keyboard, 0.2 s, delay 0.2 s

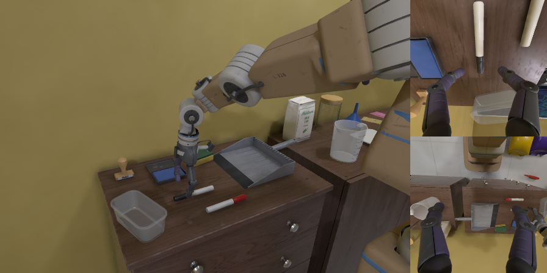R 361 160 678, 0 100 0, -88 0 -47, 126, tips 0 -74 146, 0 74 147. L -64 481 689, -12 99 1, 46 6 -89, 64, tips 0 45 146, 0 -35 147. Camera 1333, 0 42 91, 100 -1 0

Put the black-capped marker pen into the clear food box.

L> d1 f5 i1 x24 thumb 0 -9 0 index 0 1 0
